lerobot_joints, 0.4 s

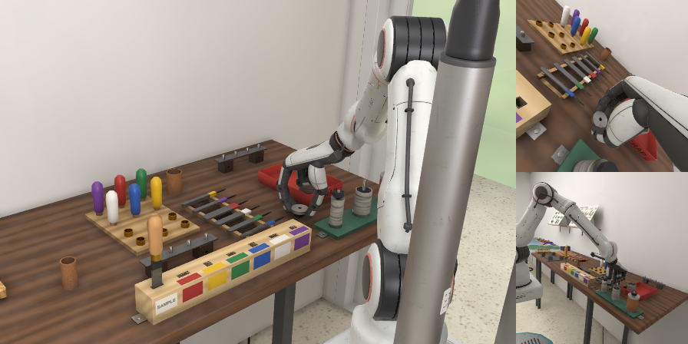R joints 43 23 108 43 48 -110, 565 -294 830, 4 2 -100, 97 25 4, 34, tips 21 37 176, 33 92 178, 9 93 178, -15 60 80, -31 59 72. Torso joints 419. Base. Camera -352 689 1512, 68 -62 -40, -66 -75 4
{"j1.pos": 43.3, "j2.pos": 22.5, "j3.pos": 107.6, "j4.pos": 42.6, "j5.pos": 47.6, "j6.pos": -110.2, "grip.pos": 25, "thumb_x.pos": 21.1, "thumb_y.pos": 37.2, "thumb_z.pos": 176.3, "index_x.pos": 33.5, "index_y.pos": 91.6, "index_z.pos": 177.9, "middle_x.pos": 8.9, "middle_y.pos": 92.7, "middle_z.pos": 177.9, "ring_x.pos": -14.5, "ring_y.pos": 60.5, "ring_z.pos": 79.5, "little_x.pos": -31.2, "little_y.pos": 59.2, "little_z.pos": 72.4, "t1.pos": 418.9, "forward.pos": 0.0, "left.pos": 0.0, "turn_left.pos": 0.0}

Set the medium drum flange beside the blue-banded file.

{"j1.pos": 43.3, "j2.pos": 22.9, "j3.pos": 108.0, "j4.pos": 43.6, "j5.pos": 47.0, "j6.pos": -111.1, "grip.pos": 23, "thumb_x.pos": 21.1, "thumb_y.pos": 36.8, "thumb_z.pos": 176.3, "index_x.pos": 33.6, "index_y.pos": 91.4, "index_z.pos": 177.9, "middle_x.pos": 8.9, "middle_y.pos": 92.5, "middle_z.pos": 177.8, "ring_x.pos": -14.8, "ring_y.pos": 61.0, "ring_z.pos": 79.2, "little_x.pos": -30.3, "little_y.pos": 58.9, "little_z.pos": 72.9, "t1.pos": 418.8, "forward.pos": 0.1, "left.pos": 0.0, "turn_left.pos": 0.0}
